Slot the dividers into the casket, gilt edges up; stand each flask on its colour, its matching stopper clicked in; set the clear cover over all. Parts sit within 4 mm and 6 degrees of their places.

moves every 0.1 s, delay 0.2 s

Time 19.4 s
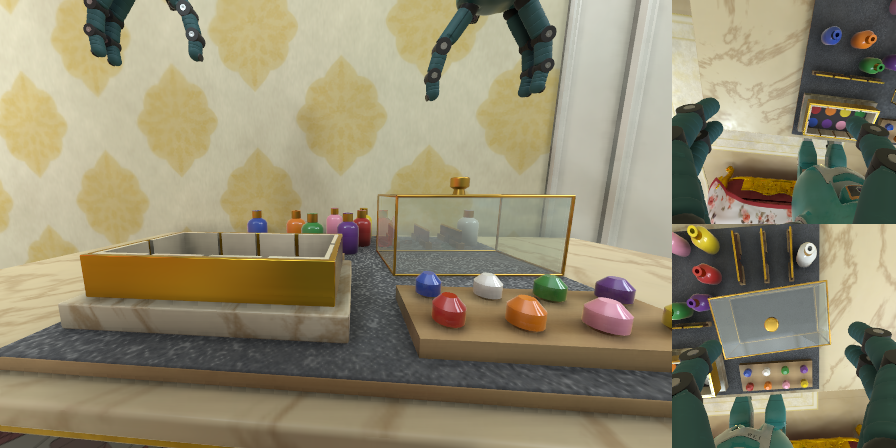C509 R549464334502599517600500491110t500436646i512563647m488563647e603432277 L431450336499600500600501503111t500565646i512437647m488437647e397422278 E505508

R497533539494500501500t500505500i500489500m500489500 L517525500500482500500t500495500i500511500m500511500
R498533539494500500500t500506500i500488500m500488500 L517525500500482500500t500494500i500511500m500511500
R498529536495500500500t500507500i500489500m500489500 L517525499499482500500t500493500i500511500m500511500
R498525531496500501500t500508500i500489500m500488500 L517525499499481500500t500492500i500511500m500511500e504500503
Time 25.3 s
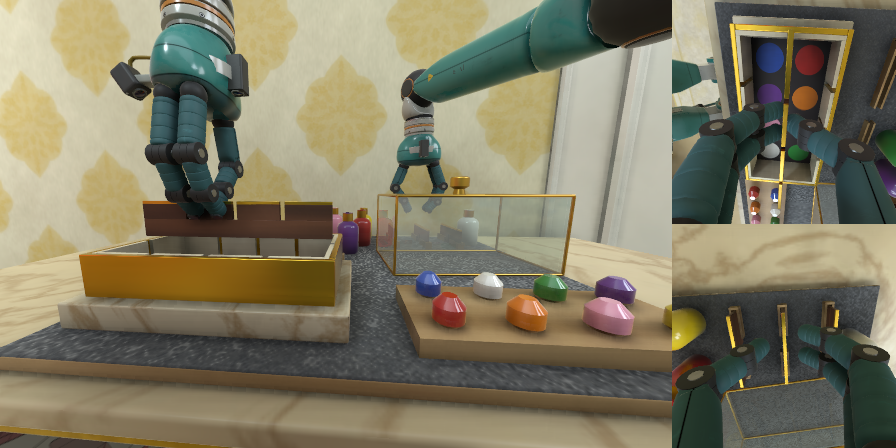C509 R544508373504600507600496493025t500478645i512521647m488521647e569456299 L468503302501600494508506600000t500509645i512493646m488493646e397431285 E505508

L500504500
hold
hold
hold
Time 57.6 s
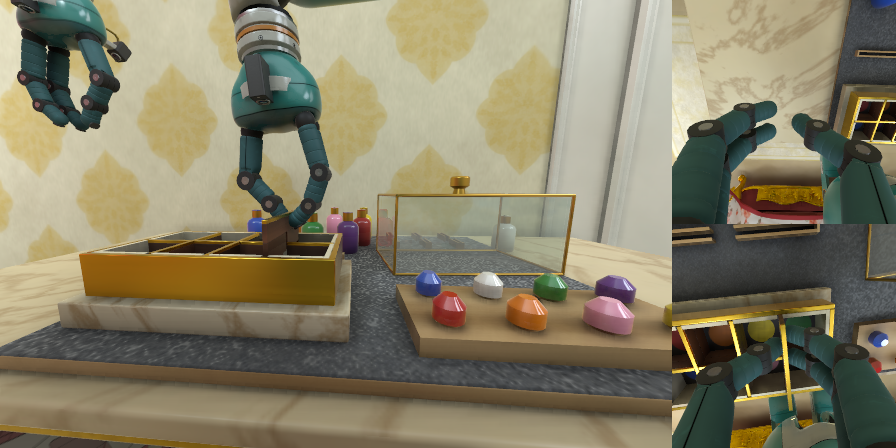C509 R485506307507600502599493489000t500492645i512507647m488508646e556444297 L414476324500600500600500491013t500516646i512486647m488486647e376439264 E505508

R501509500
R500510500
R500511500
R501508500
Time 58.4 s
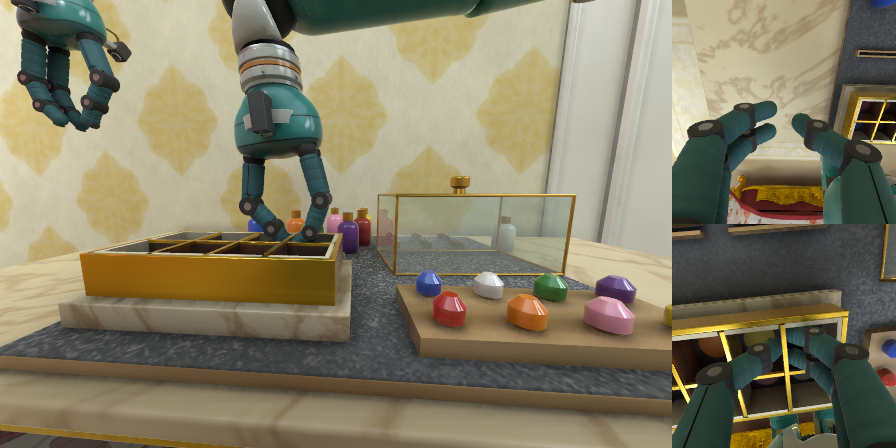C509 R485513308507600502599493489000t500492645i512507647m488508646e556447298 L414476324500600500600500491013t500516646i512486647m488486647e376439264 E505508

Rt500506497i500495498m500495498
Rt500501500i500499500m500499500
Rt500499500i500502500m500502500
R500500500t500498500i500503500m500503500
R500499500t500497500i500504500m500504500
R500498500t500492499i500509499m500508500
R500493500t500484499i500515499m500515500
R500487501t500487500i500513500m500512501
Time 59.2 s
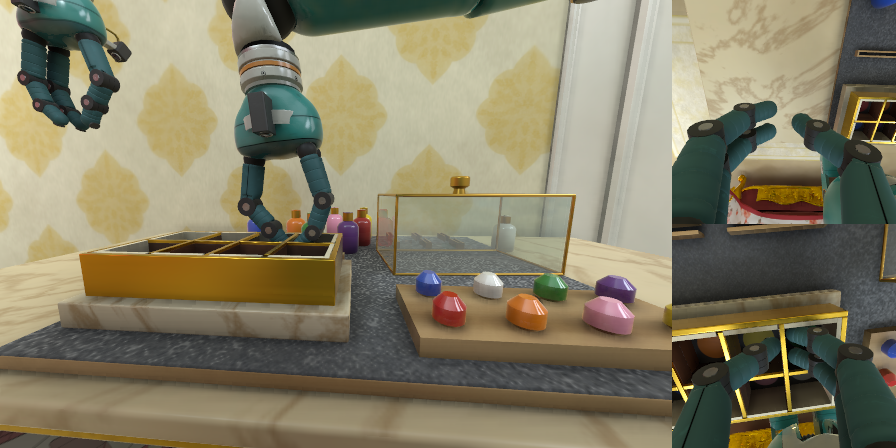C509 R485512307507600502599493489006t500488646i512511647m488512646e556447298 L414476324500600500600500491013t500516646i512486647m488486647e376439264 E505508

R503478502
R508470504m500503500
R519467510
R530468517
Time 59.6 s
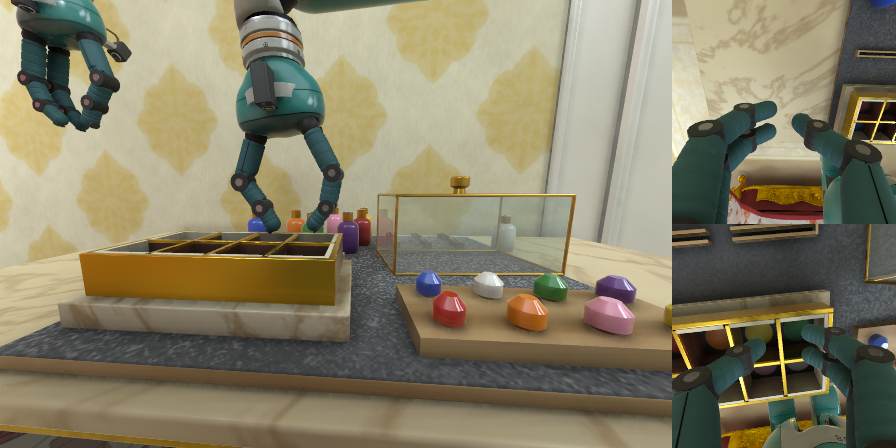C509 R486507308507600502599493489032t500475645i512524647m488524647e557445297 L414476324500600500600500491013t500516646i512486647m488486647e376439264 E505508

R539473521499500500500
R543479522499499500500e534492492
R544484523
R545486524499500500500
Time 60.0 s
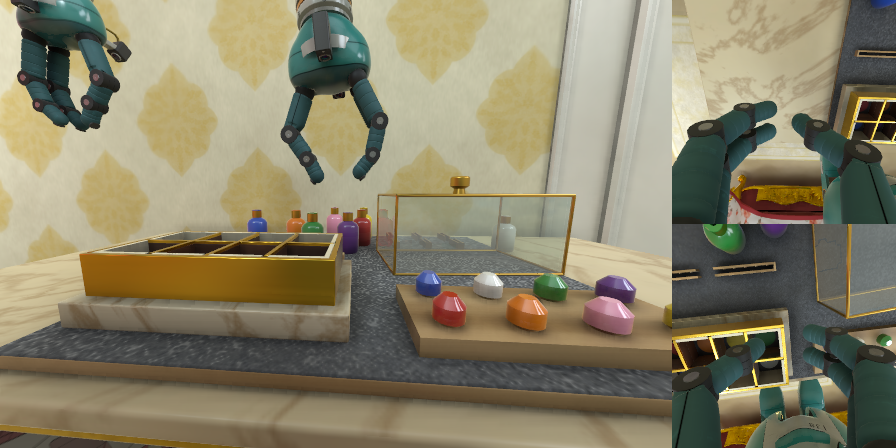C509 R501492316507600502599494489034t500474646i512525647m488525646e567439295 L414476324500600500600500491013t500516646i512486647m488486647e376439264 E505508

R546490525499500501500
R547493526
R547494526500499500500
R546495525500499500500
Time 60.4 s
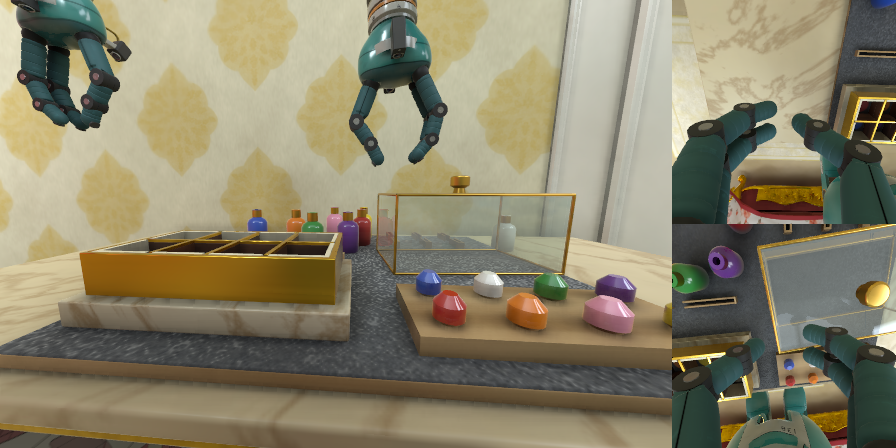C509 R521486327506600501599495490034t500474646i512525647m488525646e582439291 L414475324500600500600500491013t500516646i512486647m488486647e376439264 E505508

R546498525499499500500
R547500526e517503492
R547502526500500501500
R546503525500500501500
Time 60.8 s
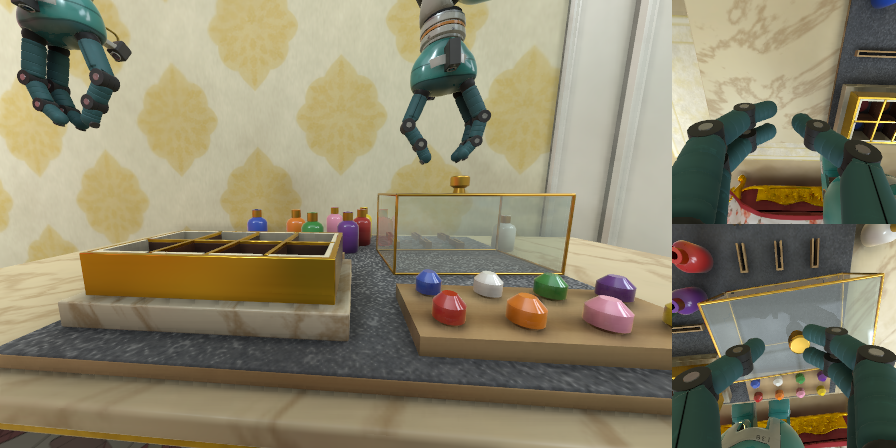C509 R542485339505600500599495491034t500474646i512525647m488525646e592441288 L414475324500600500600500491013t500516646i512486647m488486647e376439264 E505508

R546506525500499500500
R546509526500499500500
R545513526
R543516524500499500500
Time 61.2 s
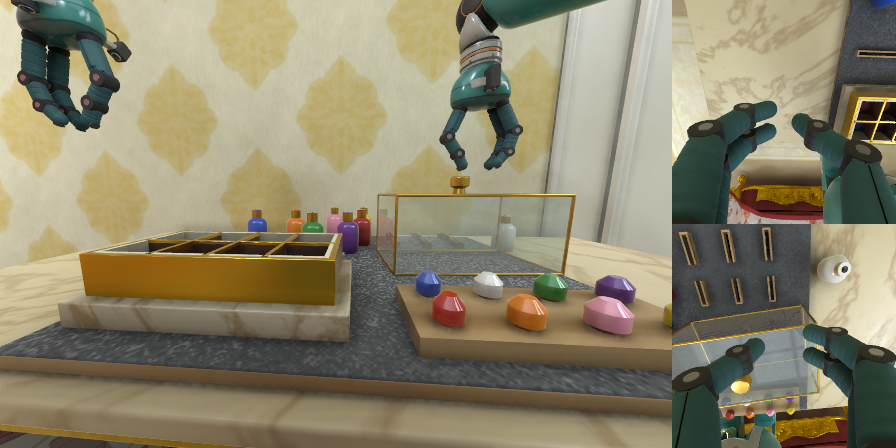C509 R560486349504600500600496492034t500474646i512525647m488525646e597444286 L414476324500600500600500491013t500516646i512486647m488486647e376439264 E505508

R537521521500499500500
R529525517
R518523510
R507517504
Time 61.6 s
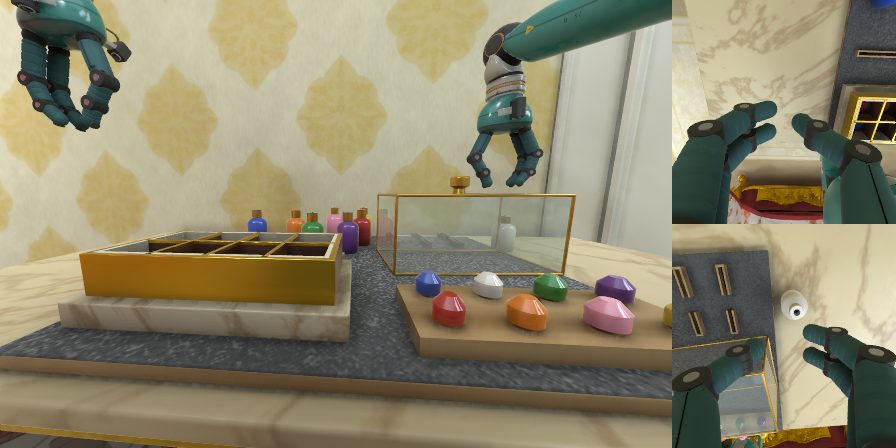C509 R579494359504600499600496493034t500474646i512525647m488525646e597449288 L414476324500600500600500491013t500516646i512486647m488486647e376439264 E505508

R502508501
R500502500500500500500
hold
hold
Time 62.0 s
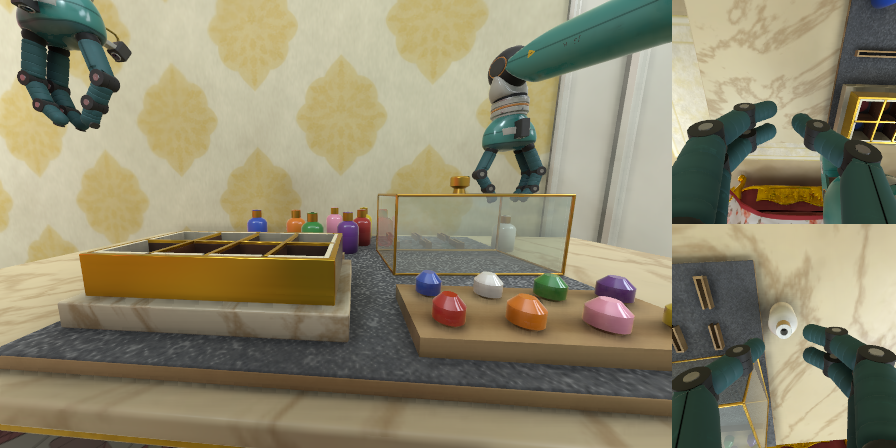C509 R584501362504600500600496493034t500474646i512525647m488525646e597453289 L414476324500600500600500491013t500516646i512486647m488486647e376439264 E505508

R500510500t500504500i500495500m500496500
R500520501t500505500
R500523501t500505500i500494500m500496500
R499519500t500505500i500494500m500496500
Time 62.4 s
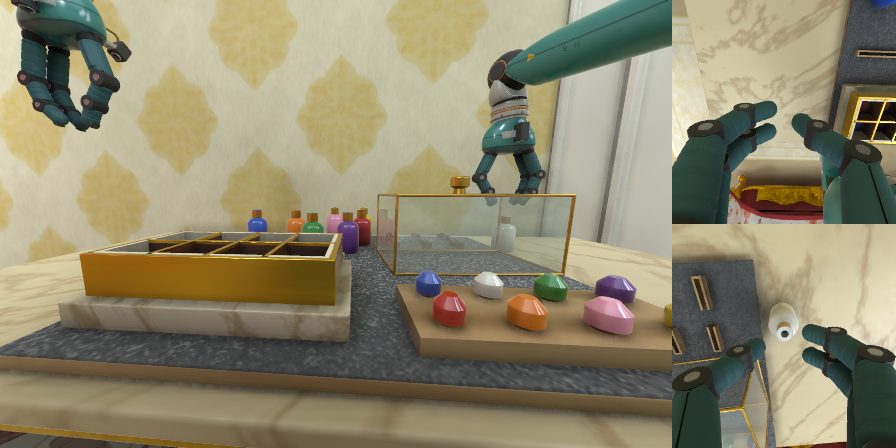C509 R584504362504600500600496493030t500476646i512523647m488523646e598454289 L414476324500600500600500491013t500516646i512486647m488486647e376439264 E505508

R500512500t500505500i500494500m500496500
R500507500t500505500i500494500m500496500
R500503500t500505500i500494500m500496500
Rt500505500i500494500m500496500
